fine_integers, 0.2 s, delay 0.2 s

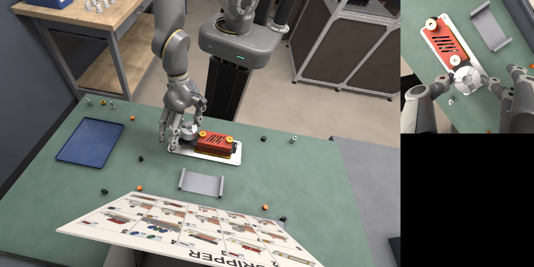R 445 40 106, 9 28 -96, 94 -33 -1, 53, tips 0 -39 175, 30 94 176, 0 37 177, -30 94 176. Base. Camera 817 231 641, -56 -22 -80, -47 88 9
44495,3953,10581,-24011,-17037,-3544,5250,0,-3926,17518,3034,9408,17596,0,3654,17731,-3034,9432,17587,0,0,0

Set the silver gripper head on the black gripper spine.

44565,3863,9613,-24176,-16814,-3390,3757,0,-1418,16828,3034,9419,17587,0,-64,16427,-3034,9442,17578,3,1,-2
